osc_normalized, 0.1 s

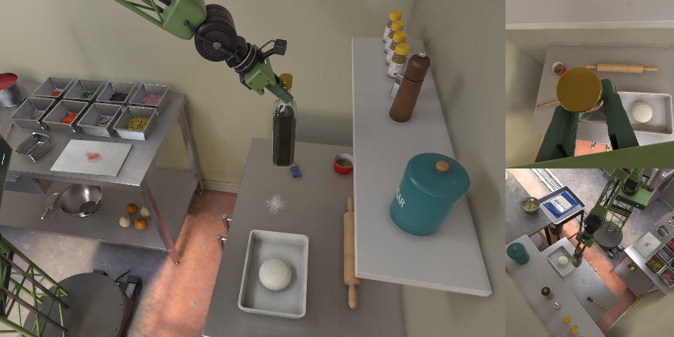R 1018 -174 615, 65 -12 -75, -18 -98 0, 27. Camera 743 -812 1141, 17 63 -75, 95 -30 -4

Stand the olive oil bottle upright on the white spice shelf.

[0.023, -0.042, 0.142, 0.005, 0.002, -0.019, 1.00]
